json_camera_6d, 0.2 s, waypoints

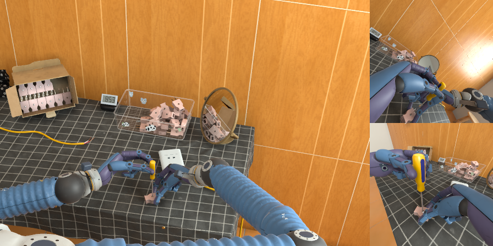R -85 219 1787, -64 69 34, -26 -61 74, 15, tips 17 20 145, 15 61 142, 7 37 67, -9 32 59. L -102 131 1710, 99 11 -7, -13 66 -74, 13, tips 17 -27 145, 24 -55 142, 7 -55 142, -9 -29 61. Camera 1936, 3 -77 -64
{"right": {"position": [-0.085, 0.219, 1.787], "rotation": [-0.719, -0.389, -0.576, -0.263, -0.615, 0.744], "gripper": 0.015, "thumb": [0.017, 0.020, 0.145], "index": [0.015, 0.061, 0.142], "middle": [0.007, 0.037, 0.067], "ring": [-0.009, 0.032, 0.059]}, "left": {"position": [-0.102, 0.131, 1.710], "rotation": [0.033, -0.747, -0.664, -0.129, 0.656, -0.744], "gripper": 0.013, "thumb": [0.017, -0.027, 0.145], "index": [0.024, -0.055, 0.142], "middle": [0.007, -0.055, 0.142], "ring": [-0.009, -0.029, 0.061]}}

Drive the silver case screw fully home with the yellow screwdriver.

{"right": {"position": [-0.085, 0.220, 1.788], "rotation": [-0.719, -0.388, -0.576, -0.263, -0.615, 0.743], "gripper": 0.000, "thumb": [0.015, 0.029, 0.145], "index": [0.016, 0.052, 0.139], "middle": [0.007, 0.037, 0.066], "ring": [-0.009, 0.033, 0.059]}, "left": {"position": [-0.102, 0.132, 1.712], "rotation": [0.037, -0.749, -0.661, -0.283, 0.627, -0.726], "gripper": 0.000, "thumb": [0.018, -0.057, 0.141], "index": [0.021, -0.040, 0.136], "middle": [0.005, -0.041, 0.135], "ring": [-0.009, -0.029, 0.061]}}
